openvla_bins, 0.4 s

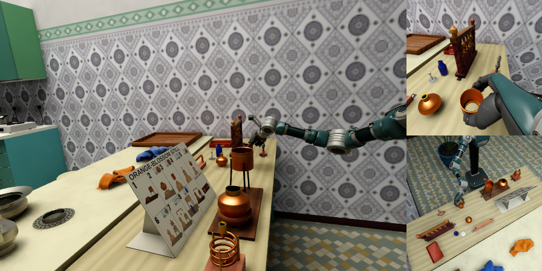R 264 66 1340, -50 77 39, 36 -23 90, 48, tips 15 13 125, 24 75 125, 6 76 125, -10 41 58, -21 40 52. Base. Camera 502, -7 -97 -22

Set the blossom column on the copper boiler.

92 106 63 125 97 122 89 128 128 128 128 128 128 128 128 128 128 129 127 128 129 127 128 128 128
